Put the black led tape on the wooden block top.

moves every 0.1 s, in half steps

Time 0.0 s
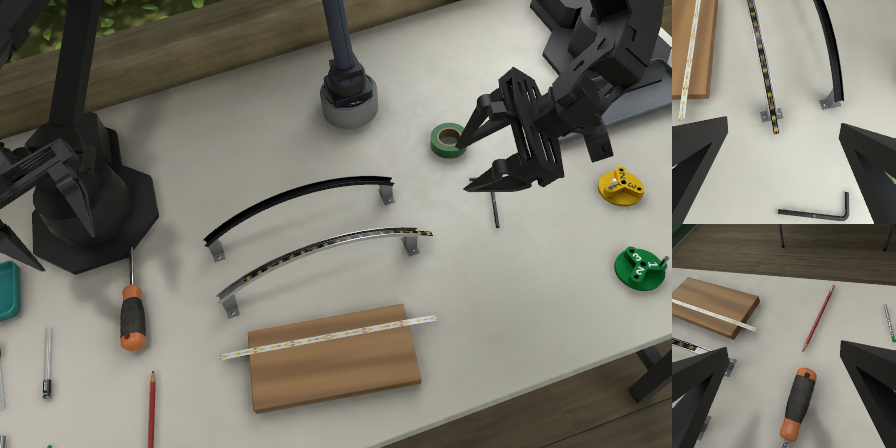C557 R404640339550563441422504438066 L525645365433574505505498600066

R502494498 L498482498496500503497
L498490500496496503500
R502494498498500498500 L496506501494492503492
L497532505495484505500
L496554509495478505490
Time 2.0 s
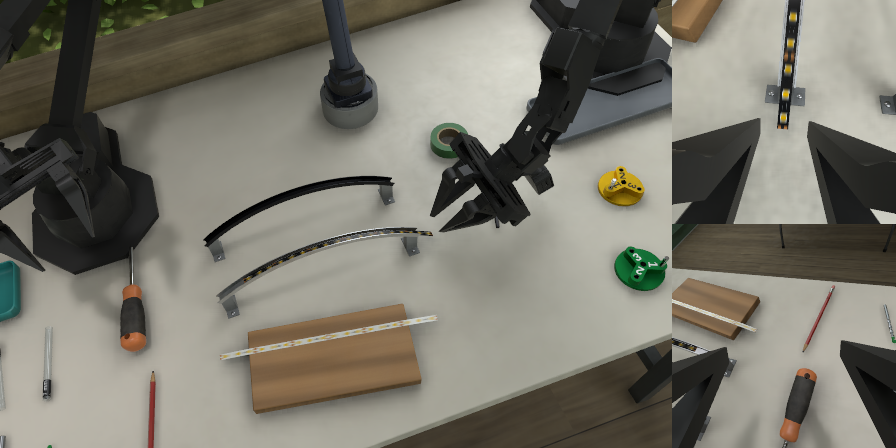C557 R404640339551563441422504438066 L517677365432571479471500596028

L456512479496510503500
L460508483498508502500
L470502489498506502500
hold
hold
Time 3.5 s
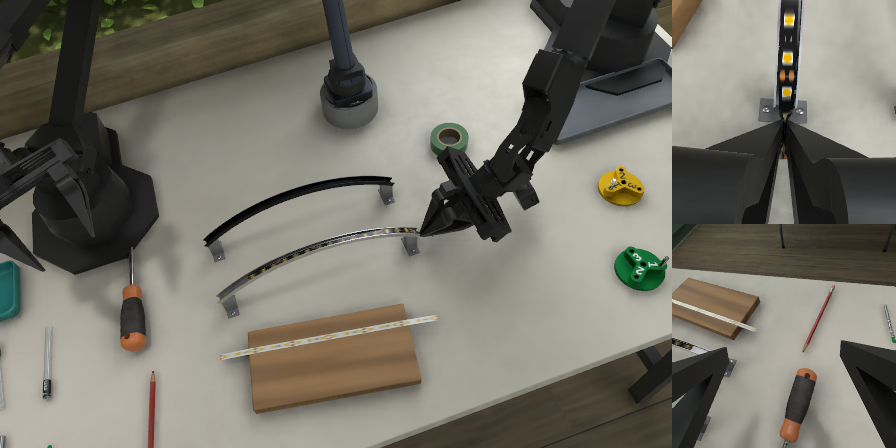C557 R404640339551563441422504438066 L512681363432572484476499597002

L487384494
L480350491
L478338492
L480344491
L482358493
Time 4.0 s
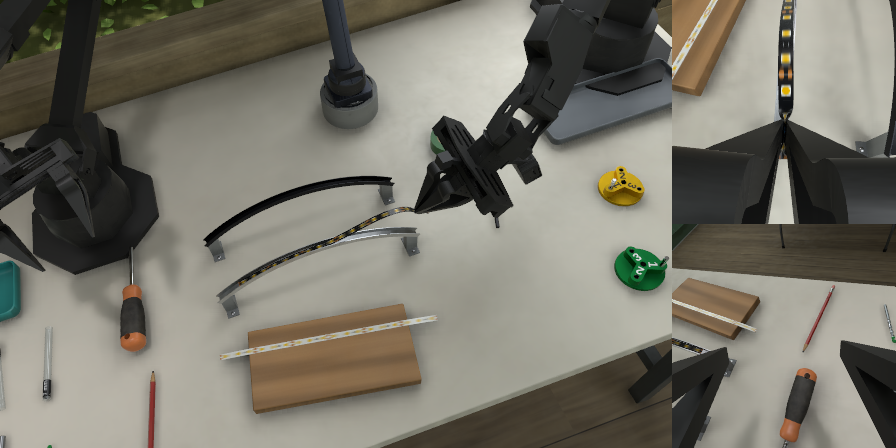C557 R404640339551563441422504438066 L510663363432572485475498597002

L487388494
hold
L493436497
R500494498 L493446497
hold
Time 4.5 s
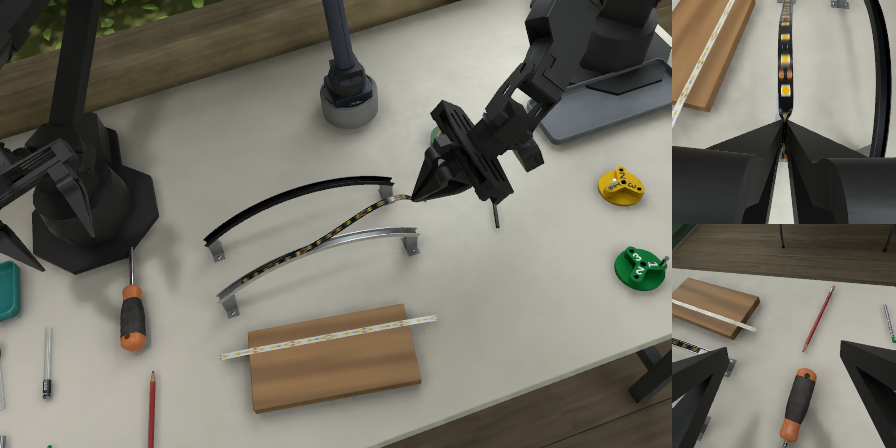C557 R404640339551563441422504438066 L509658362433572485476498597002

hold
L483422495489500508500
L470392491490500510500
L457356487488502512500
L447332485486502513500
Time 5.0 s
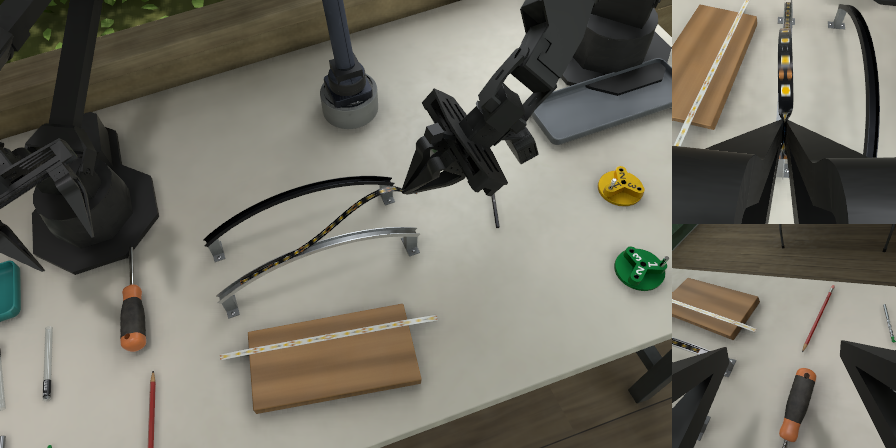C557 R404640339551563441422504438066 L505649361431571484476498597002

L438324483484504513500
L427324480484504513500
L419340478484506513500
L408364476488506512500
L400380473487506519500
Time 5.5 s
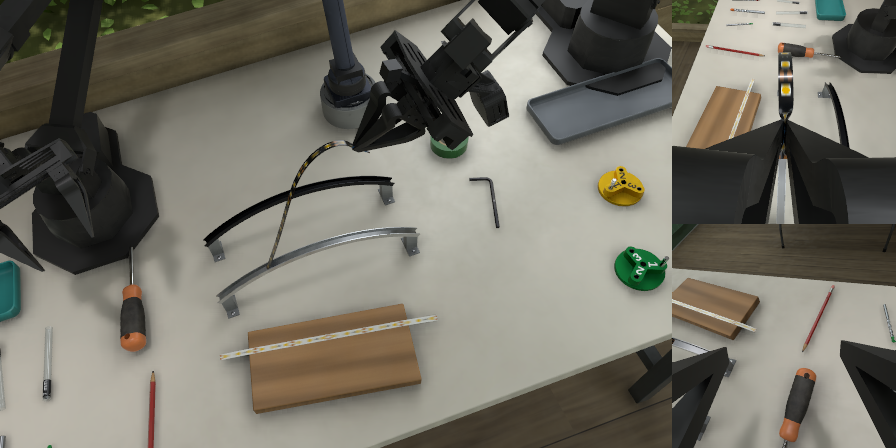C557 R404640339551563441422504438066 L491621356426564480477504597002

L393388470487504527500
L393398458486502535500
L402410442485498541500
L437434430487494539500
L473460419488490533500
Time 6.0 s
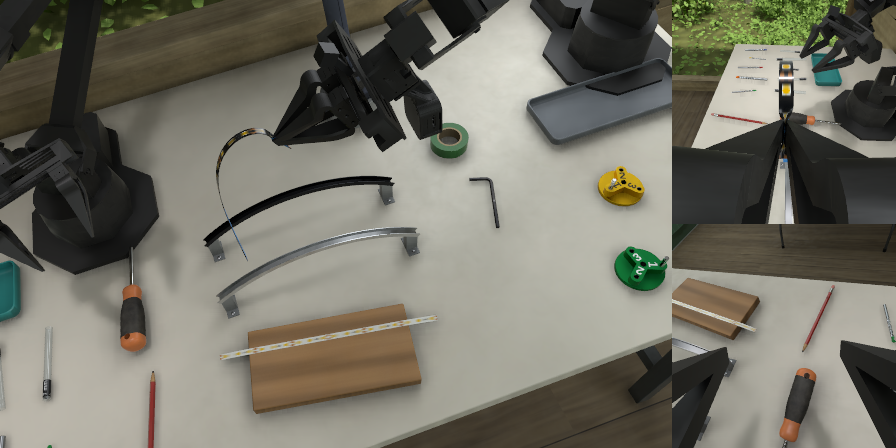C557 R404640339551563441422504438066 L473607346415546476476506597002

L502494410489486528500
L517522401488484524500
L519550399490484524500
L525576404493484519500
L552578428499488508500
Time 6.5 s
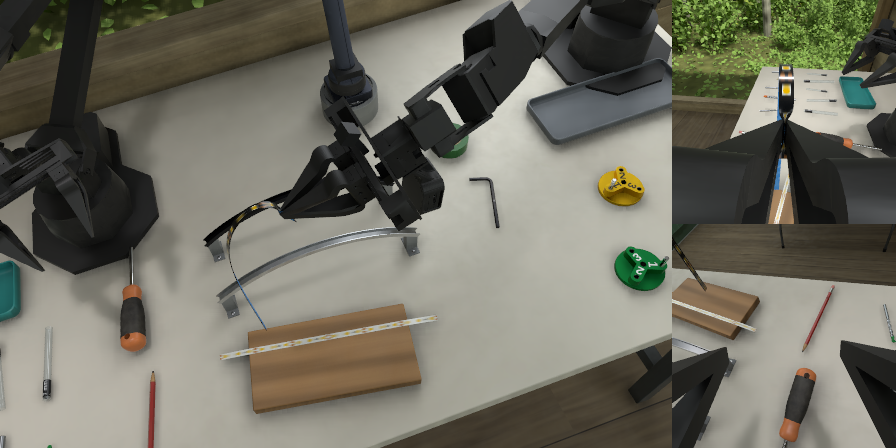C557 R404640339551563441422504438066 L475617328412532466467508594002

L584564459505492495500
L610544488509498482500
L626504512508506474500
L634470523505516473500
L638466520503522469500
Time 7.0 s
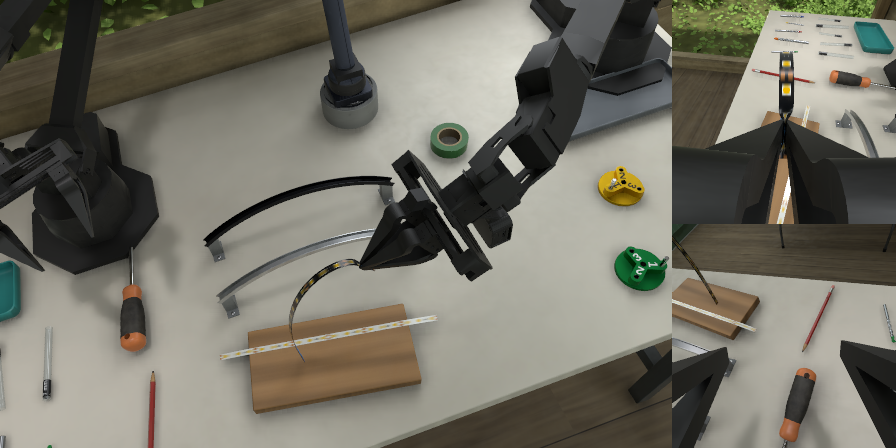C557 R404640339551563441422504438066 L495635326418551473471504596002

L636488508501524471500
L628512501501522471500
L607534495500518476500
L582554493498516478500
L547574490499512482500
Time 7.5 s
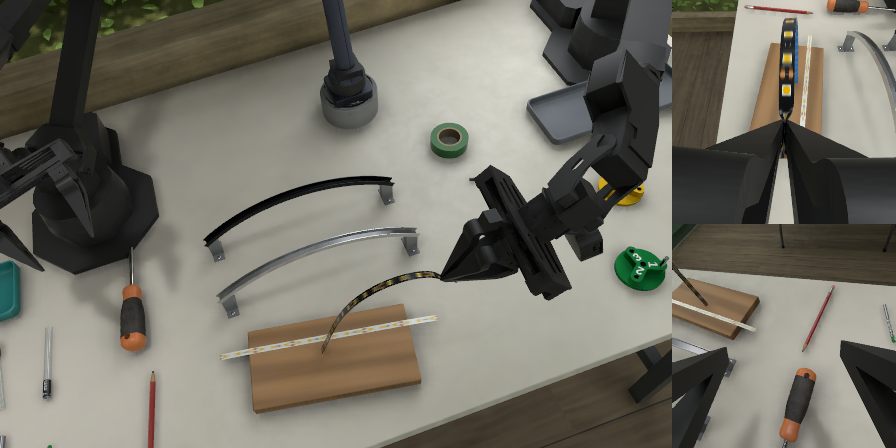C557 R404640339551563441422504438066 L515645325426566485485505599002

L516598487501510484500
L489606482501508486500
L469596477500508490500
L459576475497508492500
L459562477497508494500
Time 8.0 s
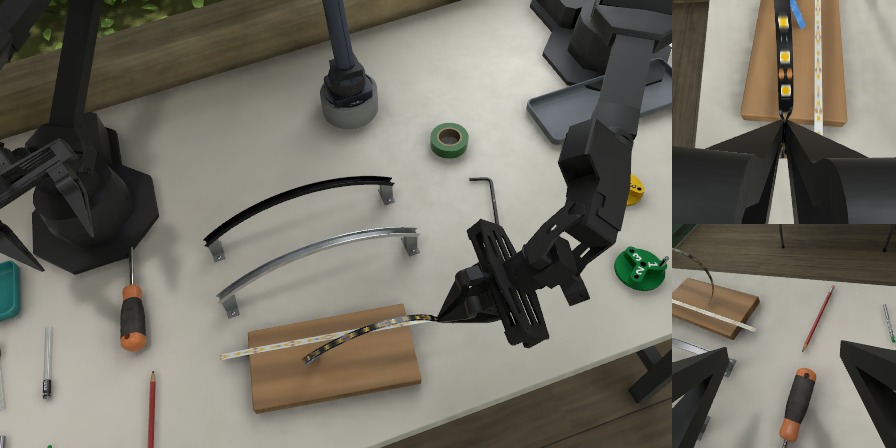C557 R404640339551563441422504438066 L513667322432573491491504600002

L468552481
L477542486498504498500
L484532491496504499500
L488522490
L490506492
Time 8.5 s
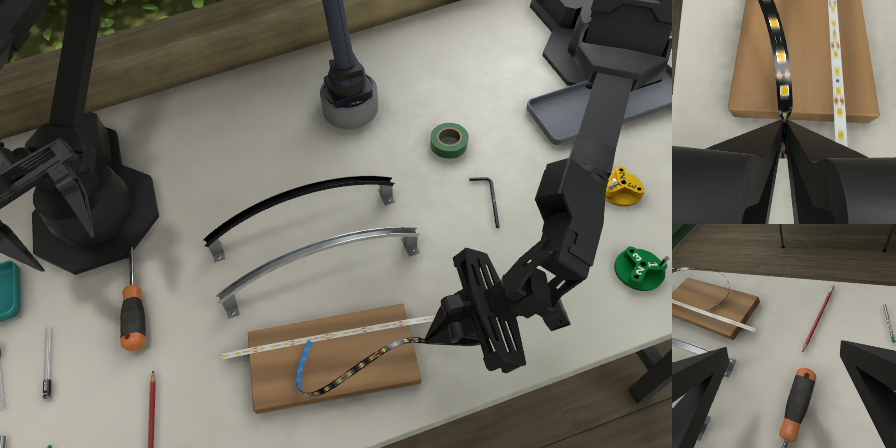C557 R404640339551563441422504438066 L511678320434575494494503600002

hold
hold
hold
hold
hold
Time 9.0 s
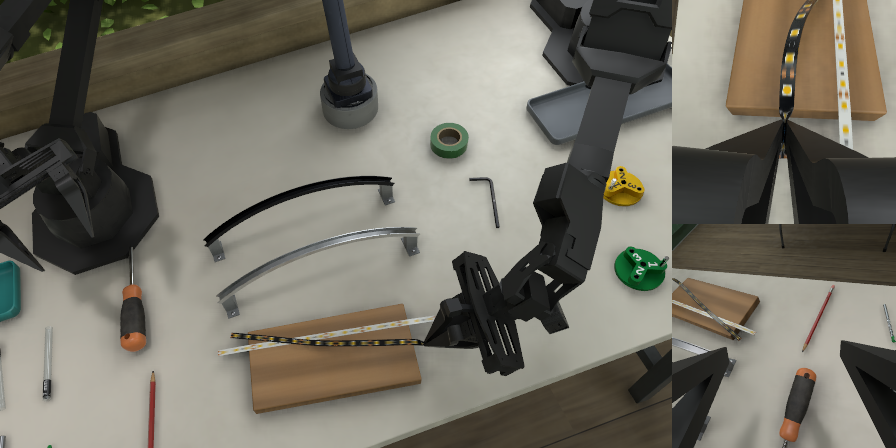C557 R404640339551563441422504438066 L511679320434575494494503600002

hold
hold
L503474483494498503500
L515470473494496503500
L533466458494492501500
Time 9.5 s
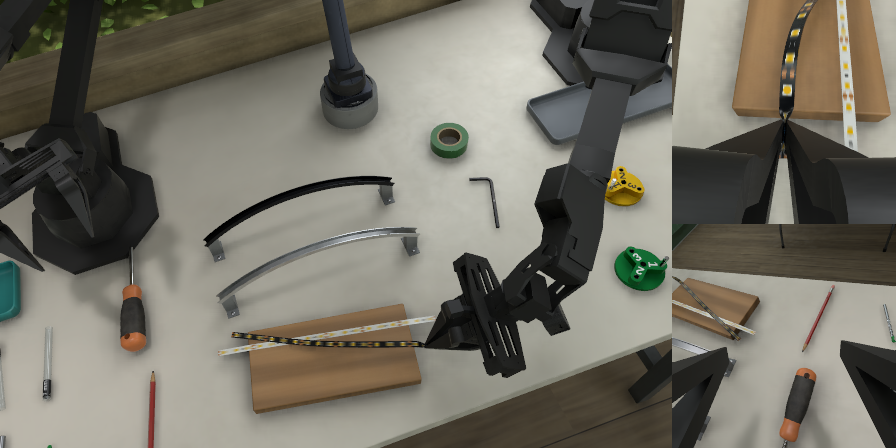C557 R404640339551563441422504438066 L511679319434575493493503600002

L553462446496488501500
L567460443496488501500
L576460448
L586462458
L590462472
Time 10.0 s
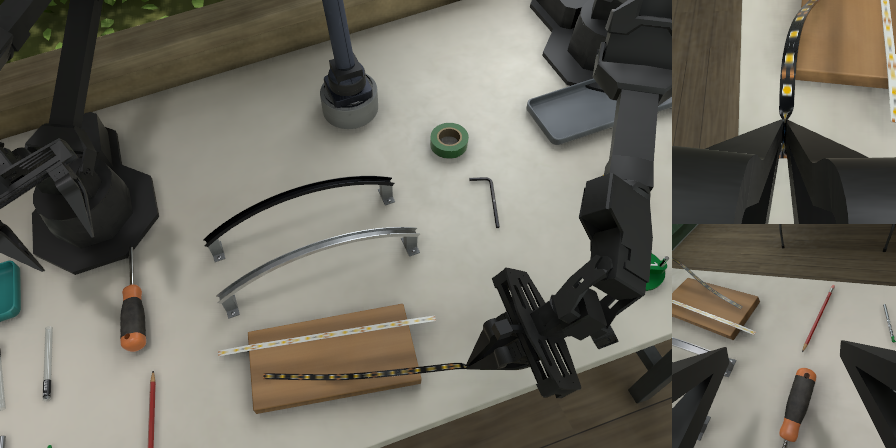C557 R404640339551563441422504438066 L524676310435575489488503599002

L588464494
L580458518496502503500
L562440538
L543426549489502506500
L520430555487502504500
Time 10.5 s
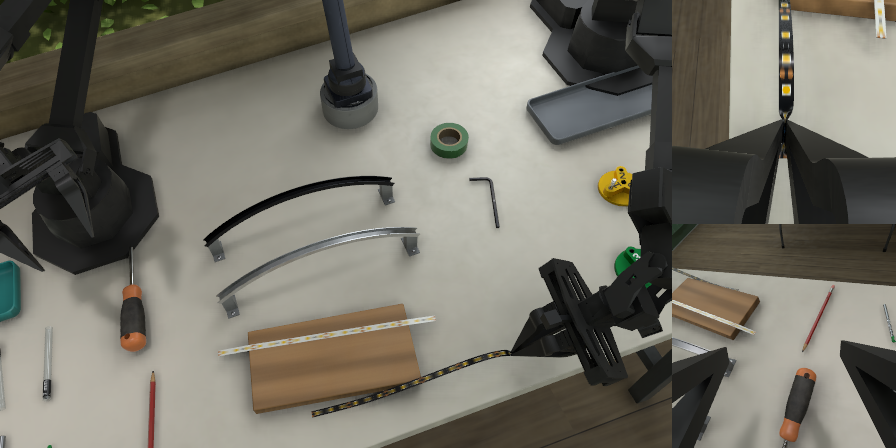C557 R404640339551563441422504438066 L538679317436576493490500599002

L502438557487502504500
L493442550489502504500
L487446541
L488446524
L490446510
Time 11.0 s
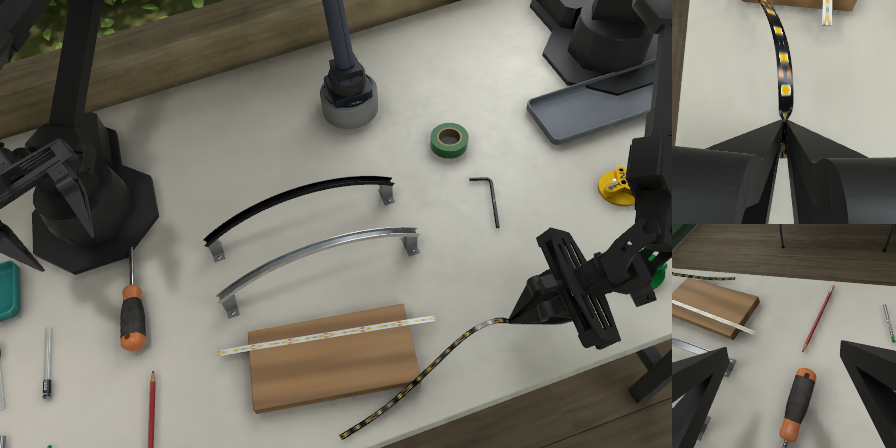C557 R404640339551563441422504438066 L538679327435576494491500600002

hold
hold
hold
L484426491489498504500
L476402488489496504500
L462366482487494506500
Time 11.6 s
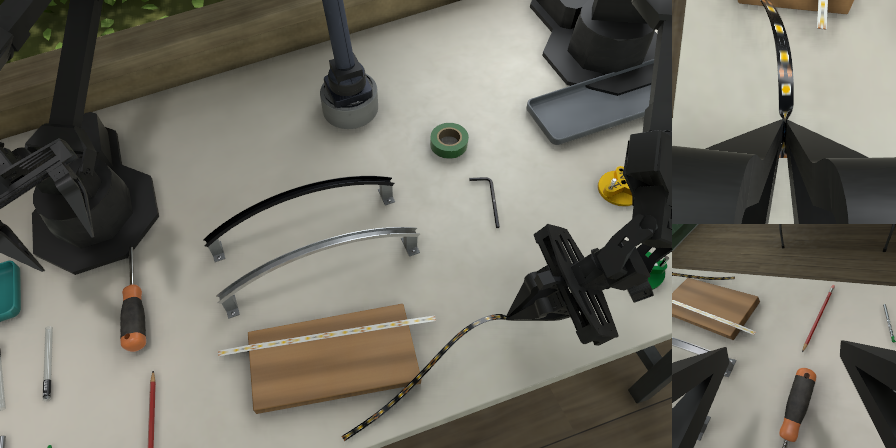C557 R404640339551563441422504438066 L537678327435576494490500599002

L451334478485492507500
L439314478486488511500
L429308480484486513500
L416316483483484517500
L406326484480482522500
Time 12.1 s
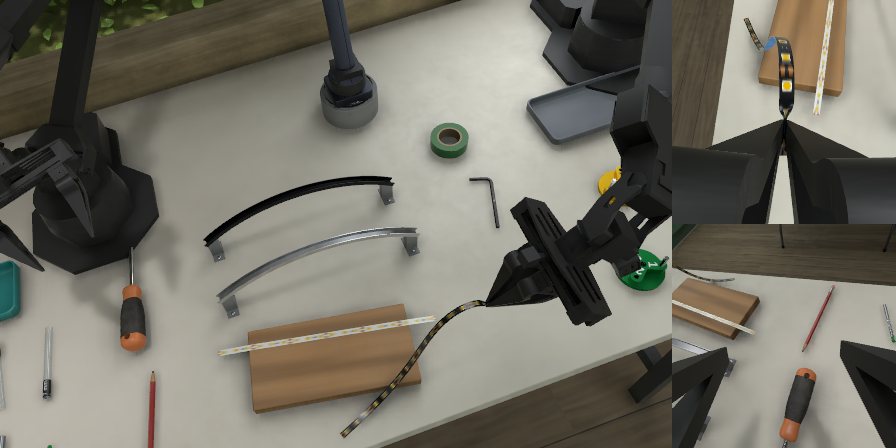C557 R404640339551563441422504438066 L527656323433573486480500598002

L396338486478480526500
L396346484477478529500
L408360486479482528500
L429380490482486524500
L456408494485492517500
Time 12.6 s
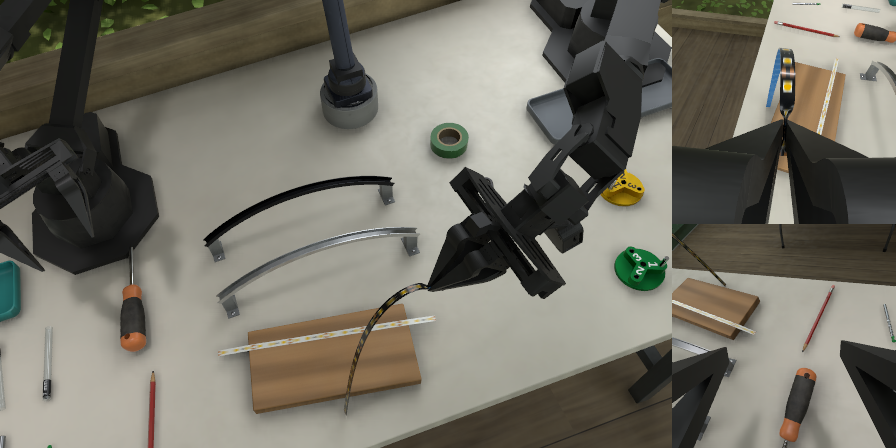C557 R404640339551563441422504438066 L509639320427562473467503594002

hold
hold
hold
L496458499493498505500
hold
hold
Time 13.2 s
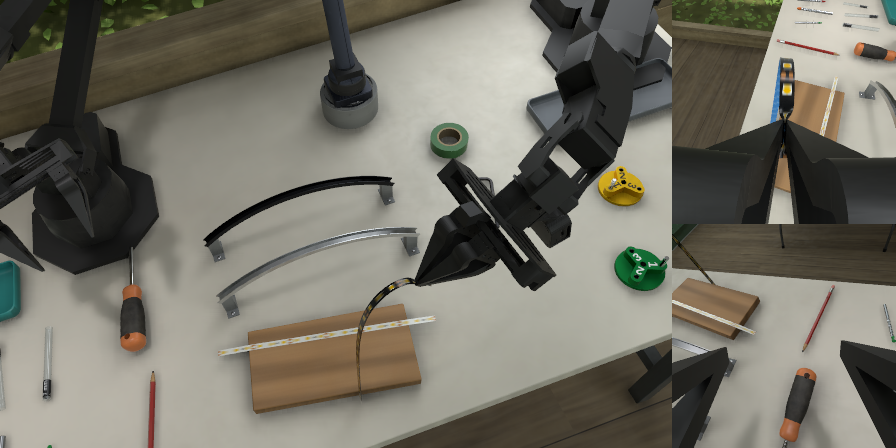C557 R404640339551563441422504438066 L507635320426560470465504594002

L496460501
hold
L494442503
L492418503493500505500
L485404509
L477410516491504508500
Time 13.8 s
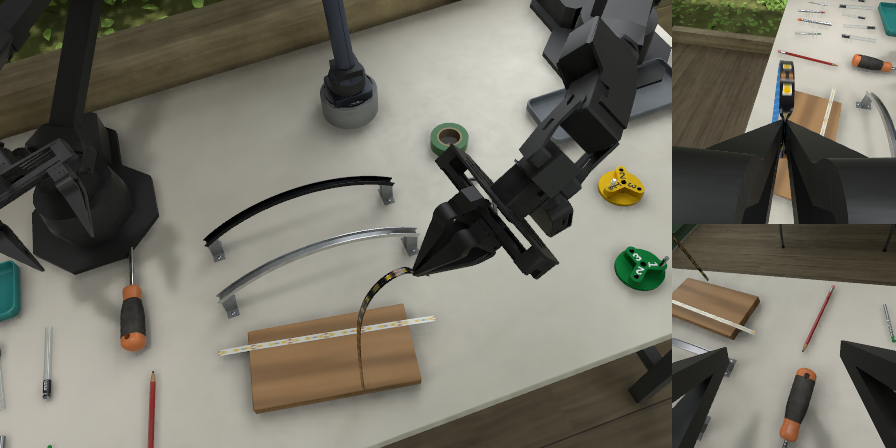C557 R404640339551563441422504438066 L506628320425558469464504593002

L470434524493506505500
L465458531493510505500
L465482533495510505500
L467504532493512507500
L497516527495512505500
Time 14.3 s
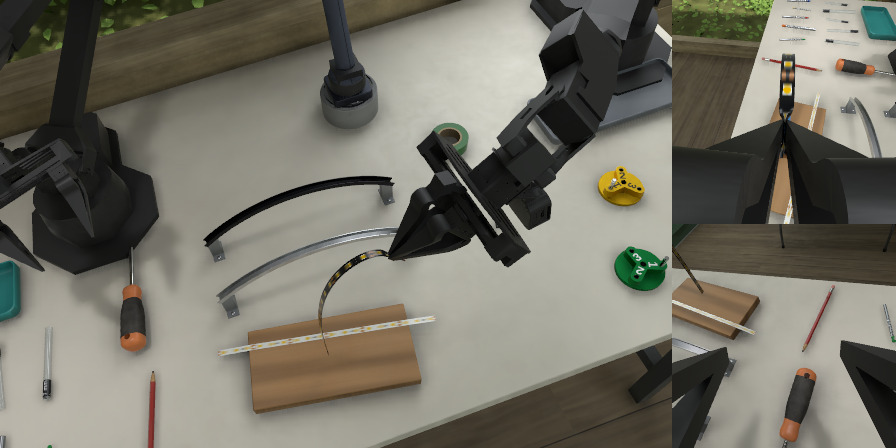C557 R404640339551563441422504438066 L500630324423557473470505595002

L534512520496516501500
L578502515497518496500
L611492507497520492500
L626494500496520491500
L629502495496520489500
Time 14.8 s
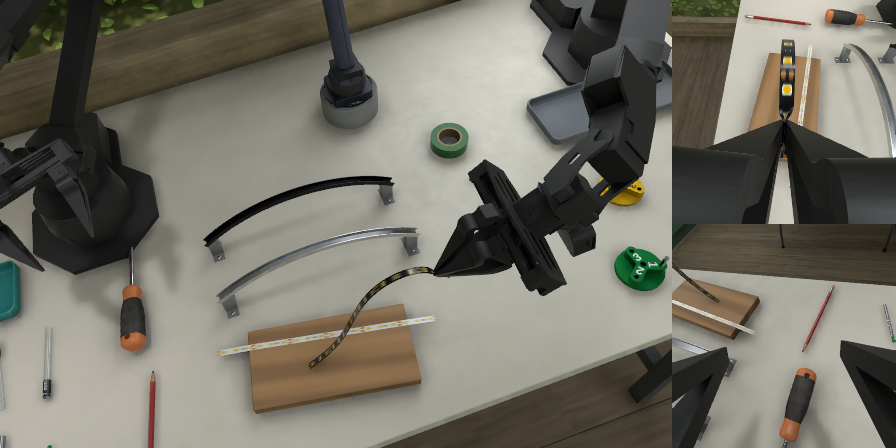C557 R404640339551563441422504438066 L512642326424563485483503598002

L621518497494518489500
L611534496496514489500
L595552497496510489500
L581564498496508489500
L560578497498506488500
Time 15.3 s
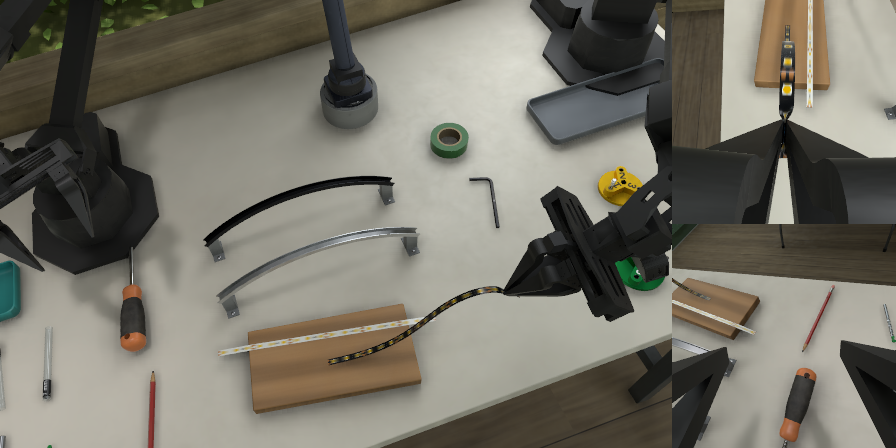C557 R404640339551563441422504438066 L534655325429570492494505600002

L544588494498504488500
L519592491500502490500
L496582489499502492500
L470564489
L447544489
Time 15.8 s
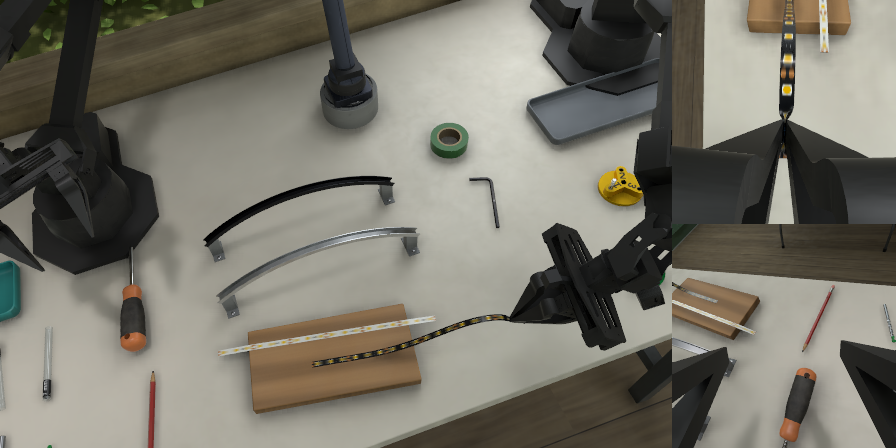C557 R404640339551563441422504438066 L537672324434575494495503600002

L435520487
L435500487
L449490487
L468484490
hold
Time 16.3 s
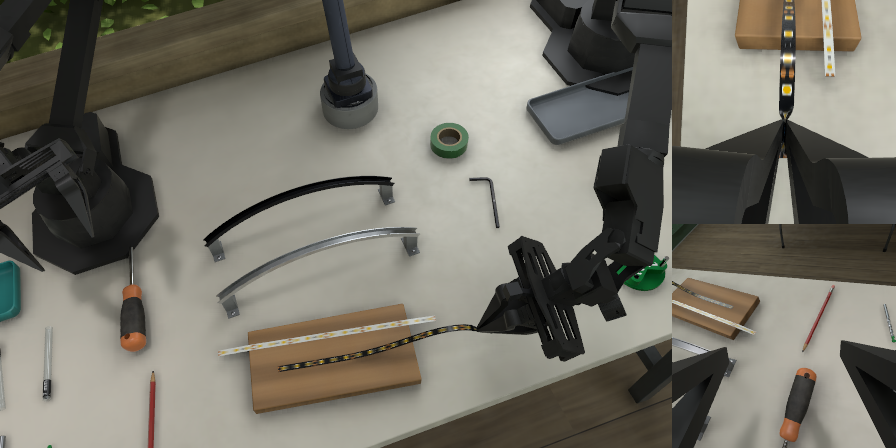C557 R404640339551563441422504438066 L527677323434575495496503600002

hold
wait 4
L480482489
L465486486
L446488483
L432490484
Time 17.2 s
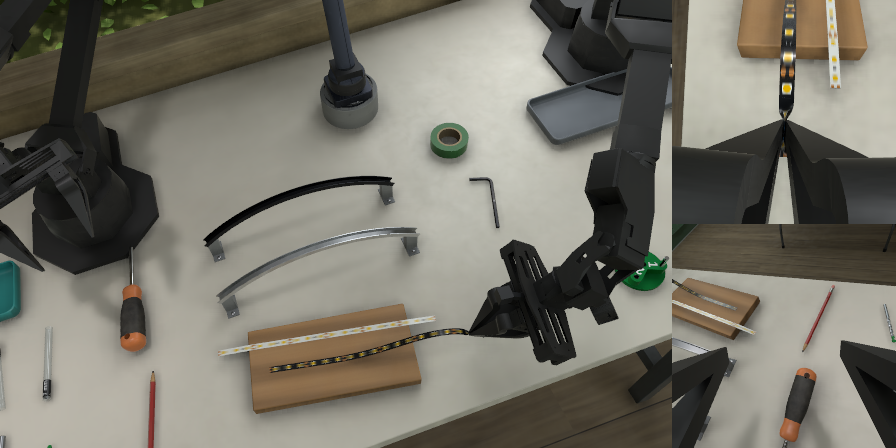C557 R404640339551563441422504438066 L525677322434575495496503600002

L426492485
L425492487496500501500
L433490490
L446486491
L464484492
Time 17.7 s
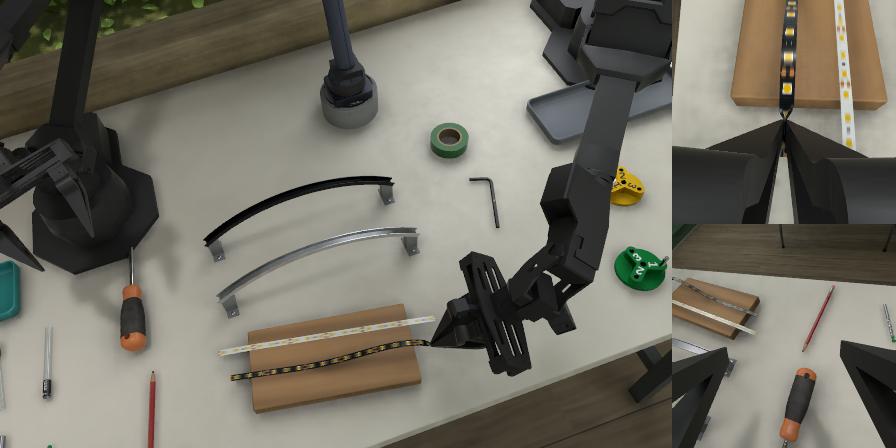C557 R404640339551563441422504438066 L512679320435575494495503600002

hold
hold
hold
L493478497496500503523
hold
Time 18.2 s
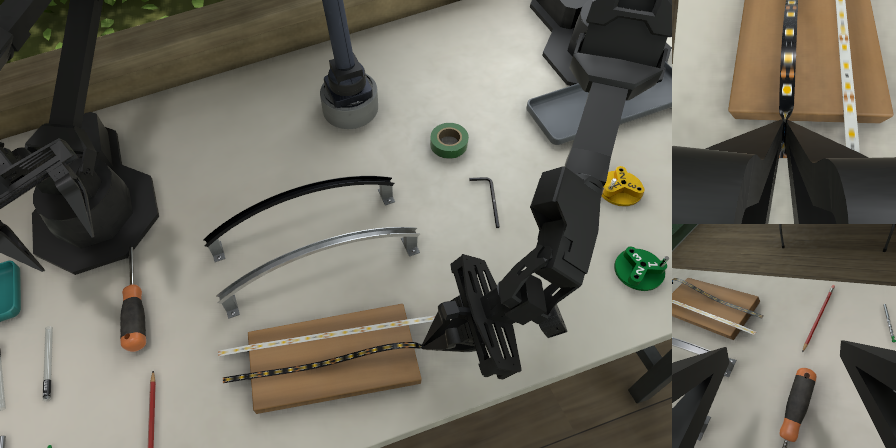C557 R404640339551563441422504438066 L510680319435575494495504600005

hold
hold
hold
hold
L495472497496500503504
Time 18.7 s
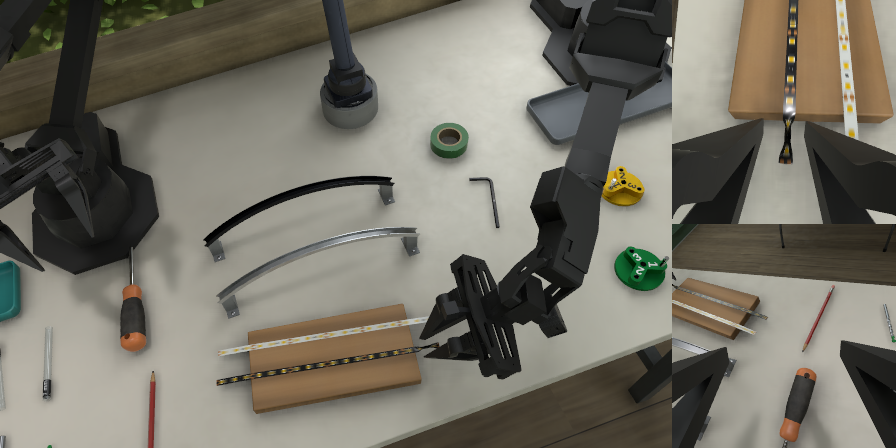C557 R404640339551563441422504438066 L510680319435575494495504600025

L498448498
L504420499496500503513
L516388499
L528358497491502504522
L543334492487500506500
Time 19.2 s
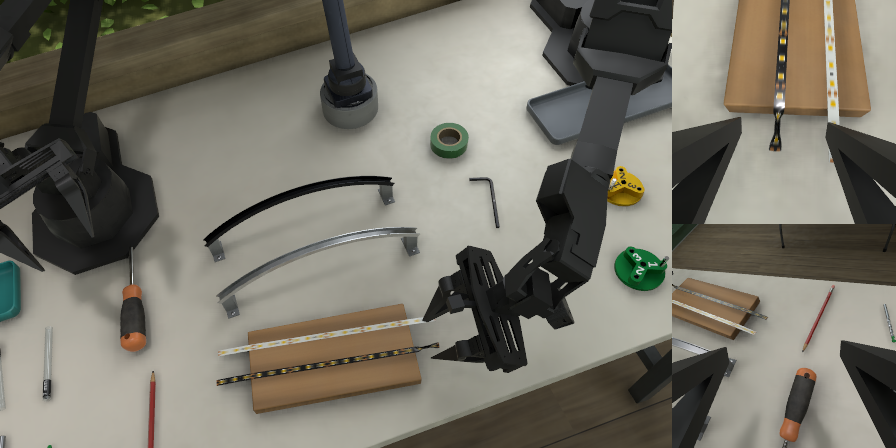C557 R404640339551563441422504438066 L512675321436577498496499600055

L554332492487500506516
L552354495
L542382499
L526406499
hold
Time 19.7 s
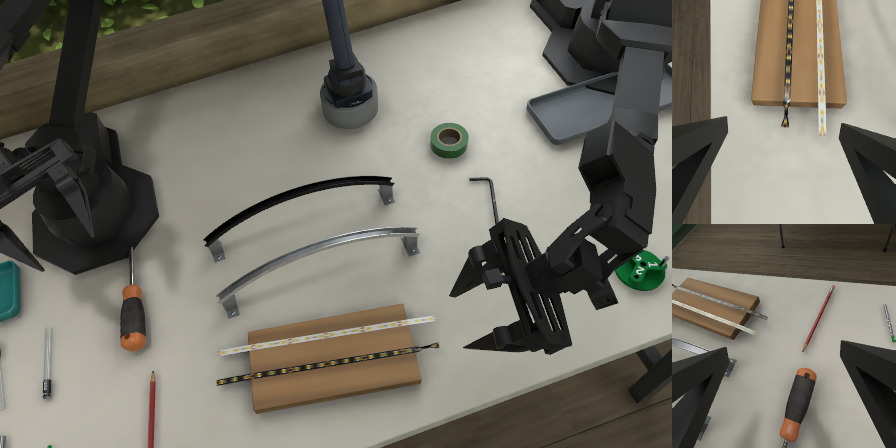C557 R404640339551563441422504438066 L520661320435576497496501600066

hold
L504436499
hold
hold
hold
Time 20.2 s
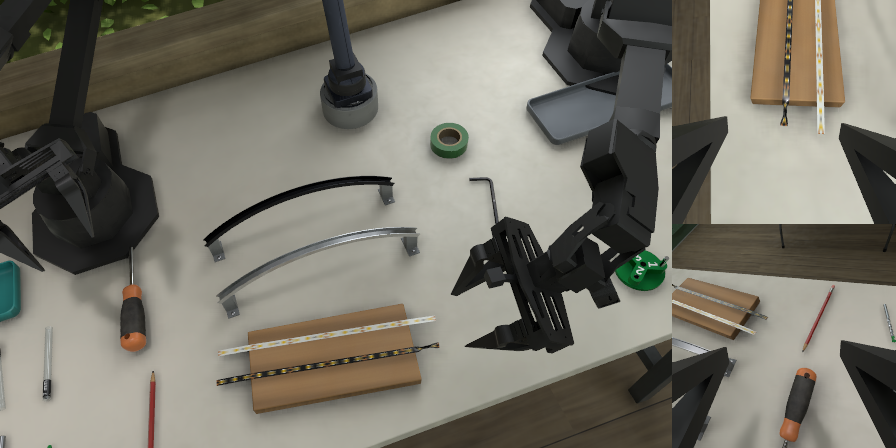C557 R404640339551563441422504438066 L520661321435576497496500600066

hold
hold
hold
hold
hold
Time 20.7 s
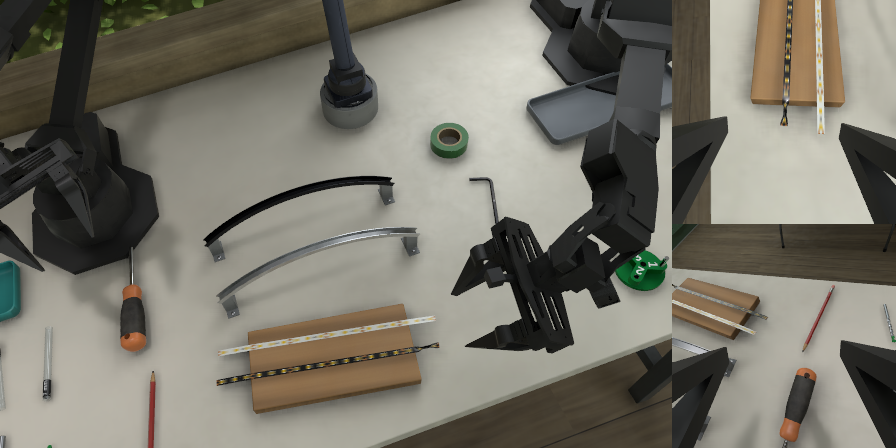C557 R404640339551563441422504438066 L520661321435576497496500600066

done
